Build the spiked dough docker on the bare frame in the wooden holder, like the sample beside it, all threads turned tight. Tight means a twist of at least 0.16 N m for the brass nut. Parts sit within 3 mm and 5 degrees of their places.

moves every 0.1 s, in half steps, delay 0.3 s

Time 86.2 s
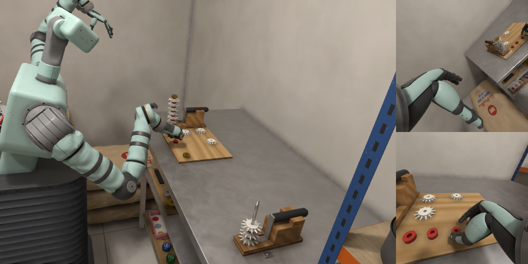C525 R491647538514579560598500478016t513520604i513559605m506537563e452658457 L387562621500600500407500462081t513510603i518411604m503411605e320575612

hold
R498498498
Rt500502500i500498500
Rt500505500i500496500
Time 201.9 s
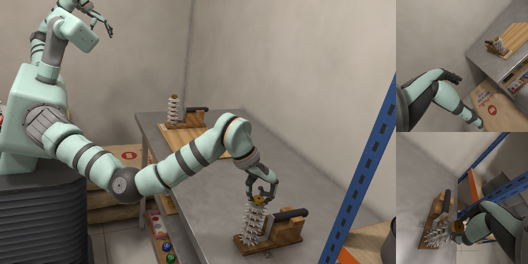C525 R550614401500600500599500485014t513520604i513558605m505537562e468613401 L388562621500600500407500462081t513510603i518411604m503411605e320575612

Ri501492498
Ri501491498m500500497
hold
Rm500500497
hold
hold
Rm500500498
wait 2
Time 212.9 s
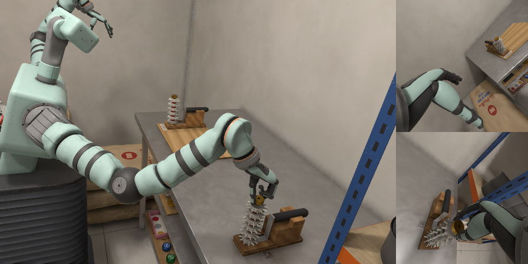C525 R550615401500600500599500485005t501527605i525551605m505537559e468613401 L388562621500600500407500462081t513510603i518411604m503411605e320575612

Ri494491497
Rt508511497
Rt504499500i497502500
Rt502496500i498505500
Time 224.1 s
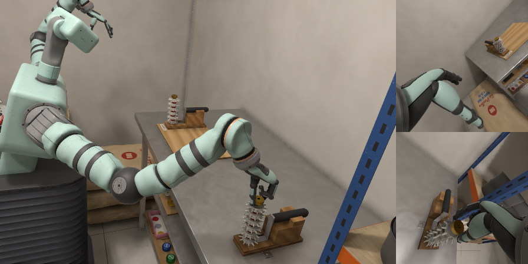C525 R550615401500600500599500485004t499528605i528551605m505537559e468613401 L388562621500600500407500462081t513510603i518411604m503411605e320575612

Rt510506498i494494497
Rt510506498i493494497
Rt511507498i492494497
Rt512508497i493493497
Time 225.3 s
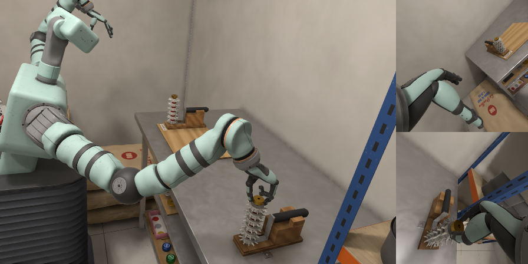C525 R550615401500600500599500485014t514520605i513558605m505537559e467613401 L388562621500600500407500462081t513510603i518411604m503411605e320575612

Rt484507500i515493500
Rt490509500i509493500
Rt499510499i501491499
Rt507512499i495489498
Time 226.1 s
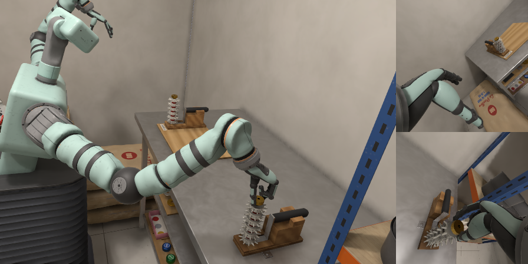C525 R550615401500600500599500485003t499528604i527551605m505537559e468613401 L388562621500600500407500462081t513510603i518411604m503411605e320575612

Rt510505498i493494497
Rt511506498i493494497
Rt512507498i493493498
Rt511509497i493492497
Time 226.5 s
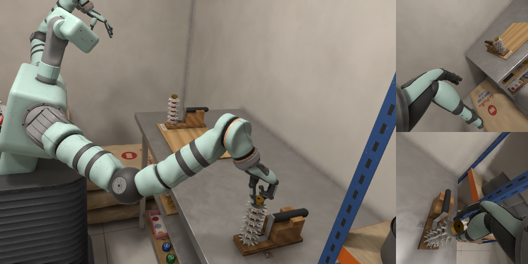C525 R550615401500600500599500485006t502526604i524552605m505537559e468613401 L388562621500600500407500462081t513510603i518411604m503411605e320575612

Rt510510497
Rt508511497
Rt504498500i498503500
Rt502495500i498506500
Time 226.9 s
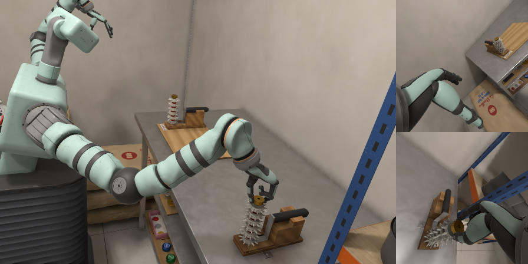C525 R550615401500600500599500485011t510522604i516556605m505537559e467613401 L388562621500600500407500462081t513510603i518411604m503411605e320575612

Rt500495500i500506500
Rt494497500i505503500
Rt487501500i512498500
Rt483506500i515494500
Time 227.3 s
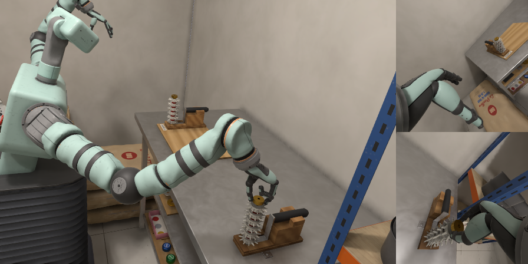C525 R550615401500600500599500485016t515519604i512560605m505537559e468613401 L388562621500600500407500462081t513510603i518411604m503411605e320575612

Rt487508500i511492500
Rt495509500i504492500
Rt504511499i497490498
Rt509512498i494488497
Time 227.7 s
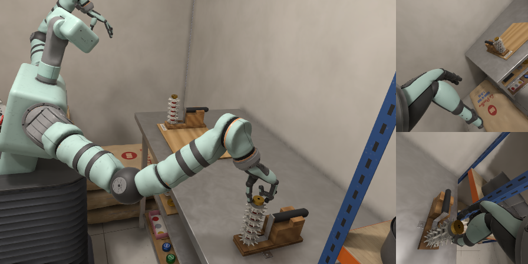C525 R550615401500600500599500485015t500520605i526558605m505537559e468613401 L388562621500600500407500462081t513510603i518411604m503411605e320575612

Rt510507499i495492498
Ri495493498
Rt509505499i494494497
Rt509505498i493494497
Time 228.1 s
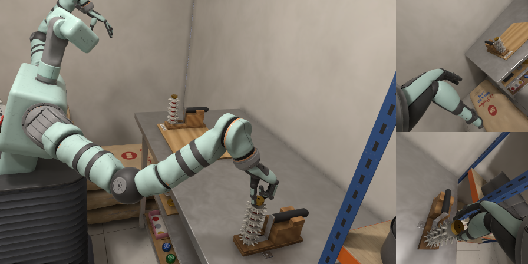C525 R550615401500600500599500485003t500528604i527551605m505537559e468613401 L388562621500600500407500462081t513510603i518411604m503411605e320575612

Rt511506498i493494497
Rt511507498i493493498
Rt512508497i494493497
Ri494492497
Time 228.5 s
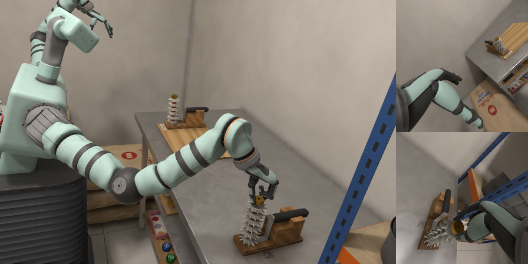C525 R550615401500600500599500485007t503525604i523553605m505537559e468613401 L388562621500600500407500462081t513510603i518411604m503411605e320575612

Rt509510497
Rt504499500i497502500
Rt502496500i498505500
Rt501495500i499506500
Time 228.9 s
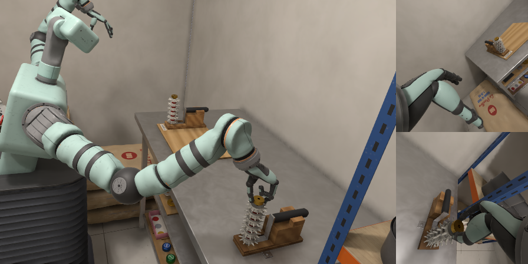C525 R550615401500600500599500485012t511522604i514556605m505537559e467613401 L388562621500600500407500462081t513510603i518411604m503411605e320575612

Rt497496500i503504500
R498498500t490499500i510500500
Rt484504500i515495500
Rt484508500i513493500
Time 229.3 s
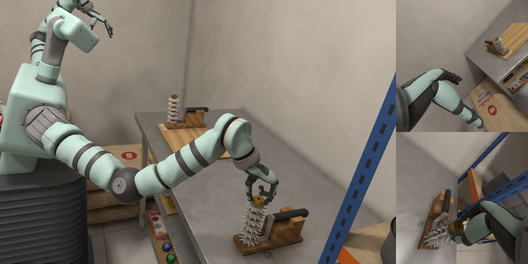C525 R550615401500600500599500485018t514518604i512561605m505537559e468613401 L388562621500600500407500462081t513510603i518411604m503411605e320575612

Rt491509500i507492500
Rt501511499i500491499
Rt508512499i495489498
Rt509511499i493489498
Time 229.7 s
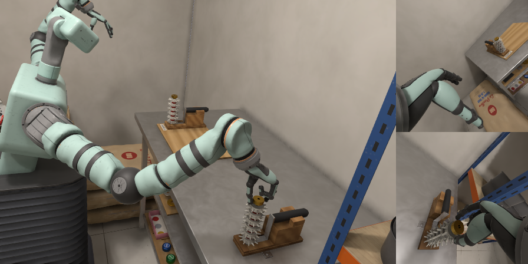C525 R550615401500600500599500485015t500520605i526558605m505537559e468613401 L388562621500600500407500462081t513510603i518411604m503411605e320575612

Rt509506500i495493498
Rt509505499i495493497
Rt510505499i494494497
Rt511505498i493494497
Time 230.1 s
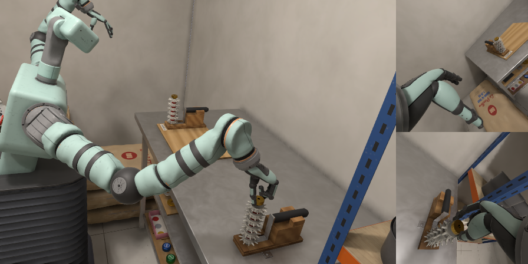C525 R550615401500600500599500485003t500528604i526551605m505537559e467613401 L388562621500600500407500462081t513510603i518411604m503411605e320575612

Rt512506498i493494497
Rt512508497i493493497
Rt511509497i494492497
Rt510510497i495491497
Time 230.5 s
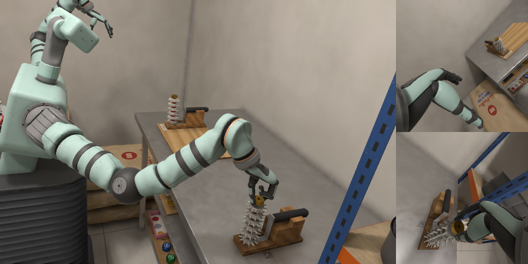C525 R550615401500600500599500485008t503524604i522553605m505537559e468613401 L388562621500600500407500462081t513510603i518411604m503411605e320575612

Ri497491498
Rt503498500i497504500
Rt502495500i499506500
Rt499495500i501506500
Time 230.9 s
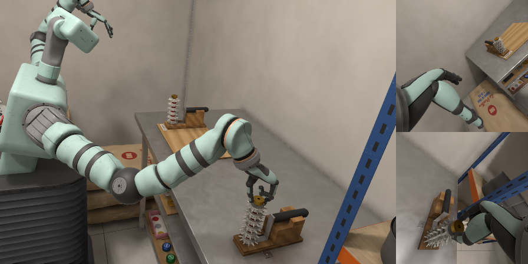C525 R550615401500600500599500485012t511522604i515556605m505537559e468613401 L388562621500600500407500462081t513510603i518411604m503411605e320575612

Rt493497500i507503500
Rt486502500i513498500
Rt483507500i515493500
Rt488509500i510492500
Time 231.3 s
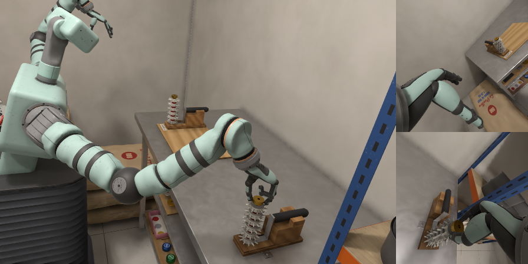C525 R550615401500600500599500485019t514518604i513561605m505537559e467613401 L388562621500600500407500462081t513510603i518411604m503411605e320575612

Rt497510499i503491499
Rt505511499i496489498
Rt509511499i493488498
Rt509506500i494492498
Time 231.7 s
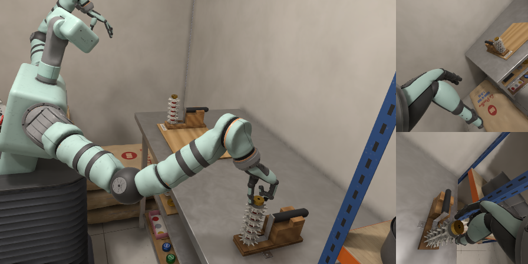C525 R550615401500600500599500485010t497523605i528555605m505537559e468613401 L388562621500600500407500462081t513510603i518411604m503411605e320575612

Rt509505500i495493498
Rt510505499i495494497
Rt511506498i494494497
Rt511506498i493494497
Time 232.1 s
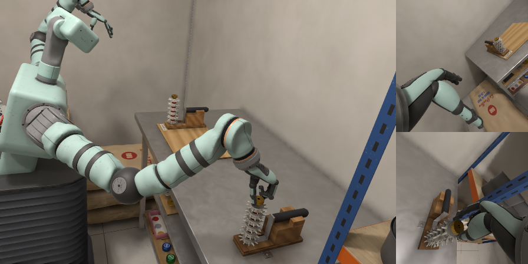C525 R550615401500600500599500485004t500527604i526551605m505537559e468613401 L388562621500600500407500462081t513510603i518411604m503411605e320575612

Rt512507497i493494497
Rt511508497i493493497
Rt510510497i494492497
Rt509511497
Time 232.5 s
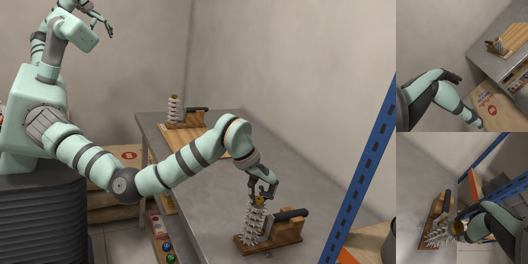C525 R550615401500600500599500485009t505524604i521554605m505537559e467613401 L388562621500600500407500462081t513510603i518411604m503411605e320575612

Rt504499500i497502500
Rt502496500i498505500
Rt500495500i499506500
Rt496496500i504504500
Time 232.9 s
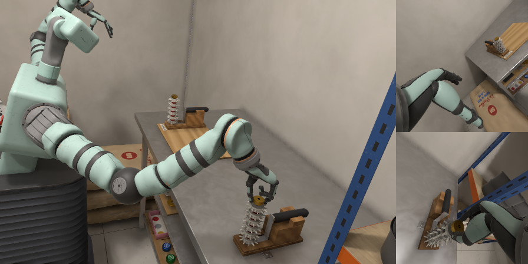C525 R550615401500600500599500485012t513522604i513556605m505537559e467613401 L388562621500600500407500462081t513510603i518411604m503411605e320575612

Rt489500500i511500500
Rt484505500i515495500
Rt485508500i513493500
Rt493509500i506492500
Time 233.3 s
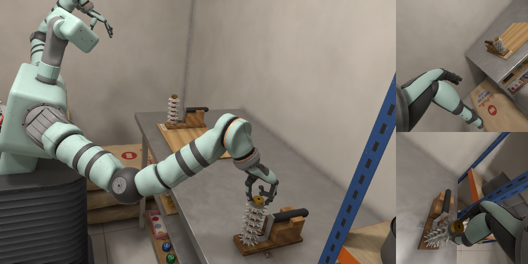C525 R550615401500600500599500485019t512517604i514562605m505537559e468613401 L388562621500600500407500462081t513510603i518411604m503411605e320575612

Rt503511499i499490499
Rt509512499i494488498
Rt510507500i494491498
hold
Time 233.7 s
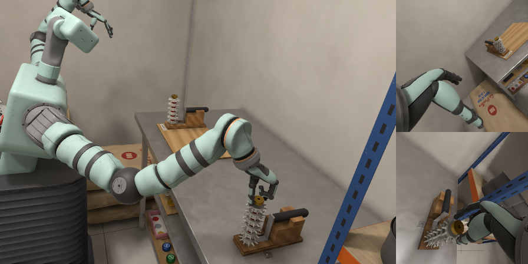C525 R550615401500600500599500485008t497525605i528554605m505537559e468613401 L388562621500600500407500462081t513510603i518411604m503411605e320575612

Rt509505499i495493497
Rt510505498i494494497
Rt511506498i493494497
Rt511507497i492494497
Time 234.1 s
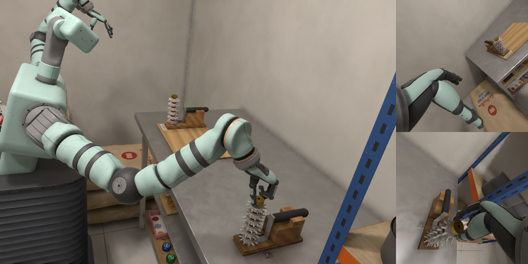C525 R550615401500600500599500485004t501527605i525551605m505537559e468613401 L388562621500600500407500462081t513510603i518411604m503411605e320575612

Rt511508497i493493497
Rt511509497i494492497
Rt510510497
Rt505499500i496502500
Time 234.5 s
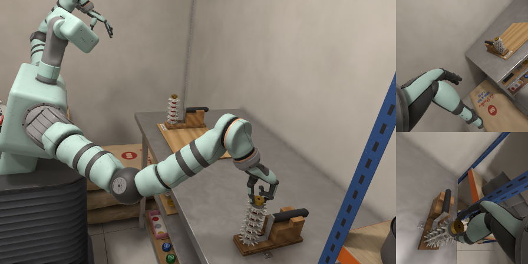C525 R550615401500600500599500485010t507523604i518555605m505537559e467614401 L388562621500600500407500462081t513510603i518411604m503411605e320575612

Rt503497500i498504500
Rt501495500i498506500
Rt498496500i502504500
Rt491498500i508501500
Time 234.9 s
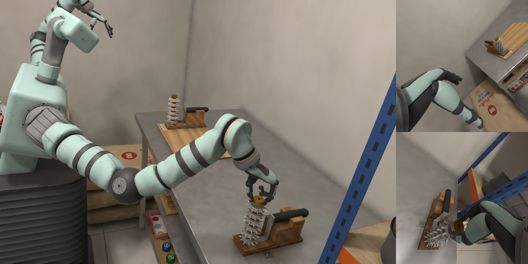C525 R550615401500600500599500485014t514520604i513558605m505537559e467613401 L388562621500600500407500462081t513510603i518411604m503411605e320575612

Rt485503500i514496500
Rt484507500i515493500
Rt490509500i509493500
Rt499510499i501491499
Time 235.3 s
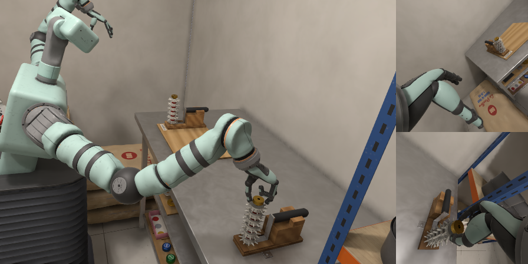C525 R550615401500600500599500485019t509517604i517561605m505537559e468613401 L388562621500600500407500462081t513510603i518411604m503411605e320575612

Rt507512499i495489498
Rt509511499i493489497
Rt509506500i495493498
Ri495493498
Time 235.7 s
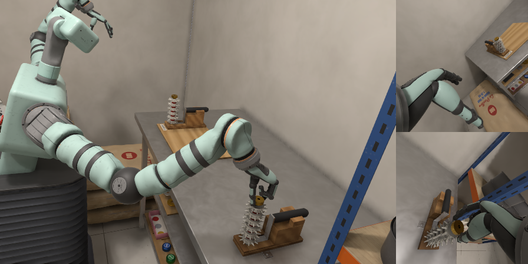C525 R550615401500600500599500485003t499528604i527551605m505537559e468613401 L388562621500600500407500462081t513510603i518411604m503411605e320575612

Rt509505499i494494498
Rt510505498i493494497
Rt512506498i493494497
Rt512507497i493493497
Rt512509497i494492497
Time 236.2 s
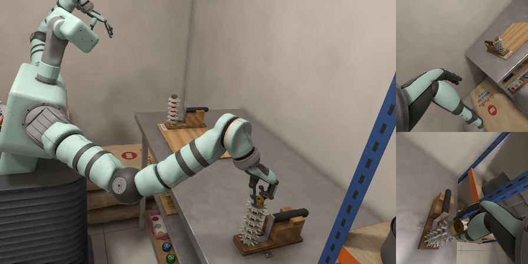C525 R550615401500600500599500485005t501526604i524552605m505537559e468613401 L388562621500600500407500462081t513510603i518411604m503411605e320575612

Rt511510497i495491497
hold
Rt503498500i497503500
Rt502495500i498506500
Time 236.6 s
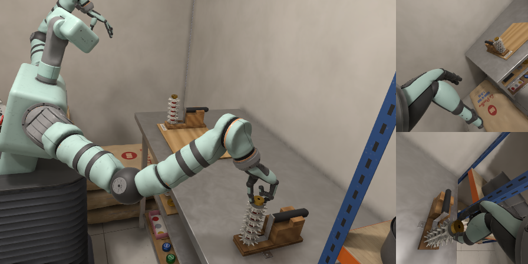C525 R550615401500600500599500485011t510522604i516555605m505537559e468613401 L388562621500600500407500462081t513510603i518411604m503411605e320575612

Rt500495500i500506500
Rt494497500i505503500
Rt487501500i512499500
Rt484506500i516494500
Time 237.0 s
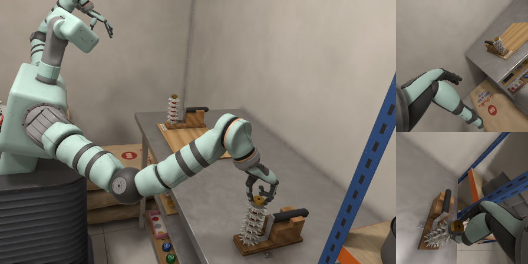C525 R550615401500600500599500485016t514519604i512559605m505537559e467613401 L388562621500600500407500462081t513510603i518411604m503411605e320575612

Rt487509500i512492500
Rt495510500i504491500
Rt504511499i497490498
Rt509512499i493489498
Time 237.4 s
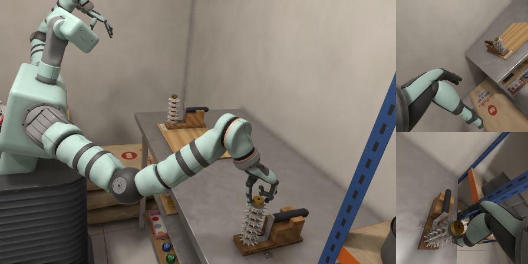C525 R550615401500600500599500485015t501520605i526558605m505537559e468613401 L388562621500600500407500462081t513510603i518411604m503411605e320575612

Rt510507500
Rt509506499i495493498
Rt509505499i495493497
Rt510505498i494494497
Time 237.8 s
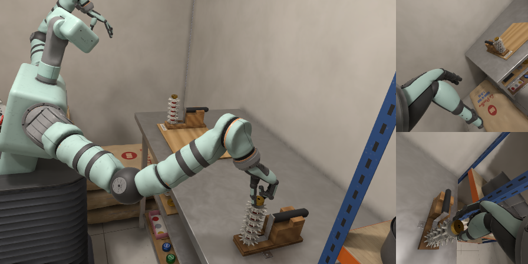C525 R550615401500600500599500485003t500528605i526551605m505537559e467613401 L388562621500600500407500462081t513510603i518411604m503411605e320575612

Rt511506498i493494497
Rt512507497i493494497
Rt511508497i493493497
Rt511509497i494492497
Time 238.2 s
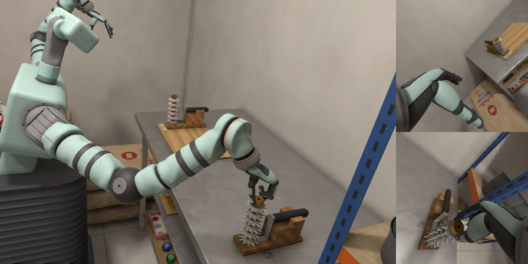C525 R550615401500600500599500485007t503525604i523552605m505537559e468613401 L388562621500600500407500462081t513510603i518411604m503411605e320575612

hold
Rt504499500i496502500
Rt502496500i498505500
Rt501495500i498506500
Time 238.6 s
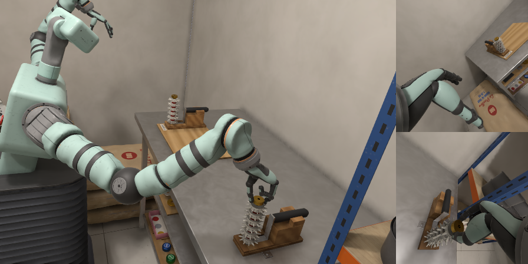C525 R550615401500600500599500485012t512522604i514556605m505537559e467614401 L388562621500600500407500462081t513510603i518411604m503411605e320575612

Rt497496500i503504500
Rt490499500i510500500
Rt484504500i515495500
Rt485508500i514493500
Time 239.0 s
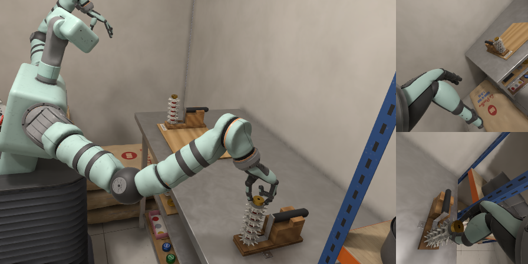C525 R550615401500600500599500485019t514517604i512561605m505537559e467613401 L388562621500600500407500462081t513510603i518411604m503411605e320575612

R496498500t491509500i507492500
Rt501511500i500491499
Rt508512499i495489498
Rt509511498i493489497
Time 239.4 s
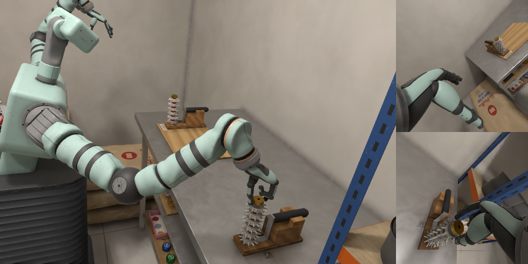C525 R550615401500600500599500485013t498521605i528556605m505537559e468613401 L388562621500600500407500462081t513510603i518411604m503411605e320575612

Rt509505499i495493498
Rt509505499i494493497
Rt510505499i494494497
Rt510505498i493494497
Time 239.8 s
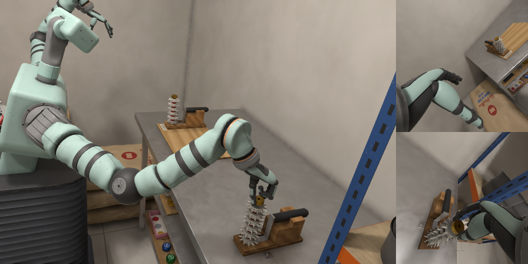C525 R550615401500600500599500485003t500528604i526551605m505537559e467614401 L388562621500600500407500462081t513510603i518411604m503411605e320575612

Rt511506498i493494497
Rt511507497i493493497
Rt511509497i494492497
Rt510510497i495491497
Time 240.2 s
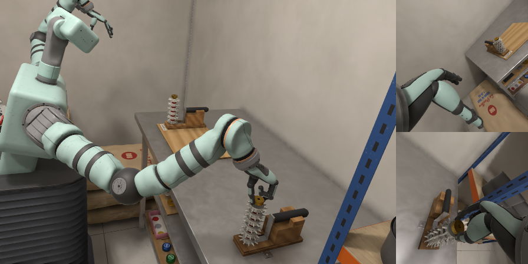C525 R550615401500600500599500485009t505524604i521554605m505537559e467614401 L388562621500600500407500462081t513510603i518411604m503411605e320575612

Ri497490498
Rt503497500i497503500
Rt501495500i498506500
Rt499495500i501505500
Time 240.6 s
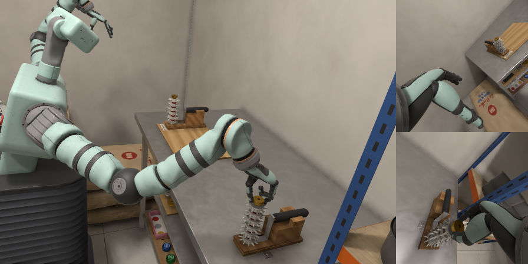C525 R550615401500600500599500485012t513522604i513556605m505537559e467614401 L388562621500600500407500462081t513510603i518411604m503411605e320575612

Rt493497500i507503500
Rt486502500i513498500
Rt483506500i515493500
Rt488508500i510492500
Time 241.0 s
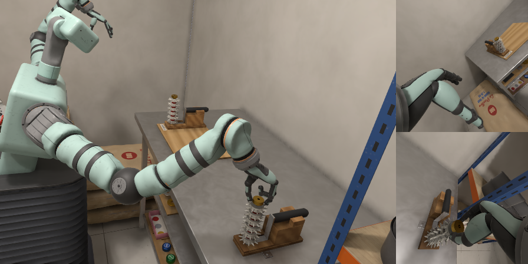C525 R550615401500600500599500485019t513518604i514561605m505537559e467614401 L388562621500600500407500462081t513510603i518411604m503411605e320575612

Rt497510500i503491500
Rt505511499i496489498
Rt509512499i494488497
Rt510506500i495492498
